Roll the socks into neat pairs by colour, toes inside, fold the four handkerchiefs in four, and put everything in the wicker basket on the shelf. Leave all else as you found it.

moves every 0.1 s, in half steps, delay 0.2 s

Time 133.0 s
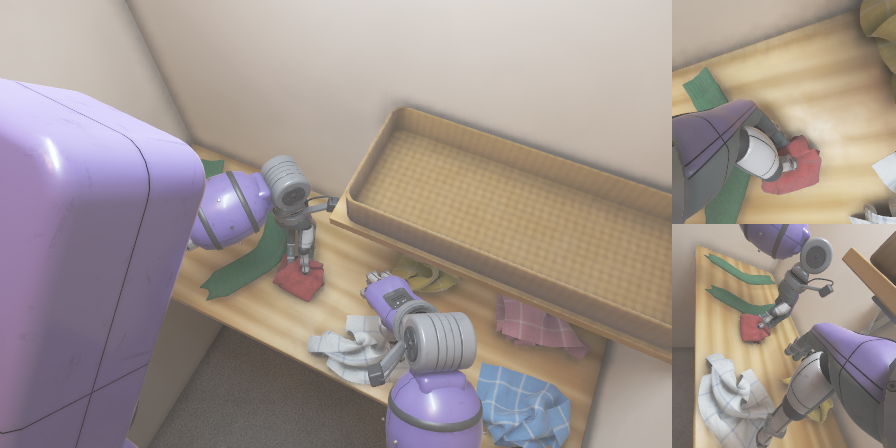C560 R504693318500600500459500591096t515488623i521606624m504607625r487607622e511686237 L467724357495572431495430428002t519460624i521441626m506444625r487449621e405665334

L502508508
L501504502498500501500
L500502500
hold
Lt502460476
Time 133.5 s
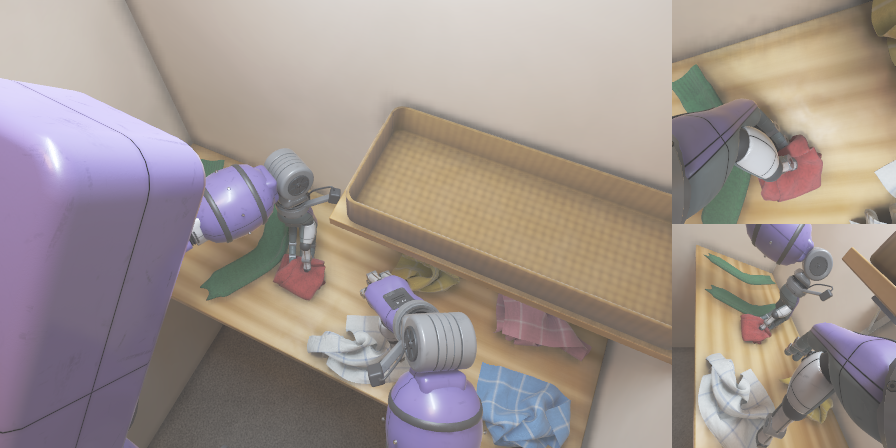C560 R504693318500600500459500591096t515488623i521606624m504607625r487607622e511686237 L467726359496567426496426433002t519460624i521441626m506444625r487449621e408664334

L500498500t501468483i498523490m499509495r500499500
L499496498t498488495i499511496m498502499r500495500
L498496497t496504500i498500499m498497500r500491500
L500498496t495504500i496500499r500493500
L500496496t496508500i497496499m500495500r500492500
Lt497504500i498498499m500497500r500497500
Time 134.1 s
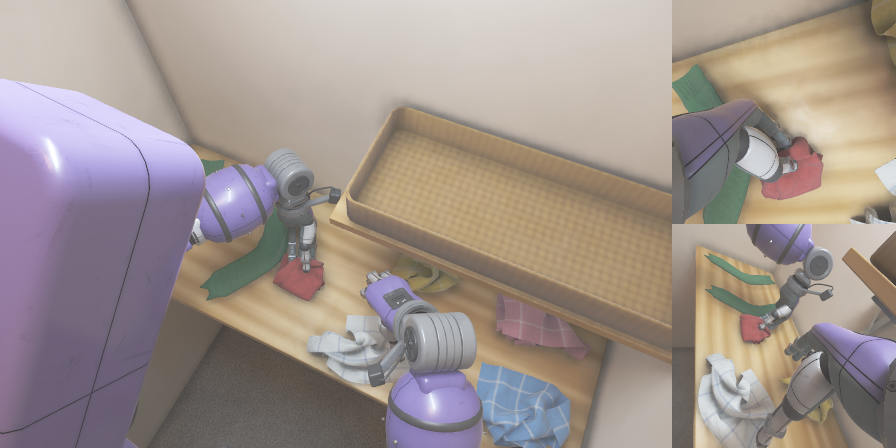C560 R504693318500600500459500591096t515488623i521606624m504607625r487607622e511686237 L467725359495567426496426433007t517464624i522441626m504442625r487443621e408664334

L499496498t497508500i498493500m501493500r500494500
Lt499504500i500497500m500497500r500497500
L501496502502500499500t501503500i501496501m500497500r500496500
L502496508504500500500t501501500m500498500r500497500
L502496512504500500500t501501500i501498500
